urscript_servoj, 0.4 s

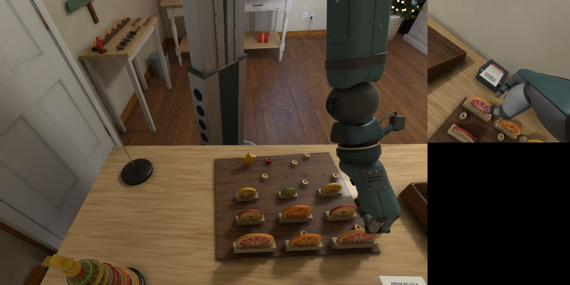R joints 29 91 63 -13 16, 641 -293 135, 12 13 -98, 74 -67 1, 12, tips 15 28 125, 15 66 125, 7 43 74. Torso joints 981. Base. Camera 597 -621 564, -55 43 -71, 67 74 -7
servoj([0.5041, 1.5905, 1.1017, -0.2230, 0.2863])
rq_move(224)
set_thumb([0.015, 0.028, 0.125])
set_index([0.015, 0.066, 0.125])
set_middle([0.007, 0.043, 0.074])
set_torso([0.981])
set_base([0.000, 0.000, 0.0000])

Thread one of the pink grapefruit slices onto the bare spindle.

servoj([0.5017, 1.6513, 0.9919, -0.1691, 0.2933])
rq_move(223)
set_thumb([0.015, 0.027, 0.125])
set_index([0.016, 0.066, 0.125])
set_middle([0.007, 0.043, 0.075])
set_base([0.000, 0.000, -0.0001])
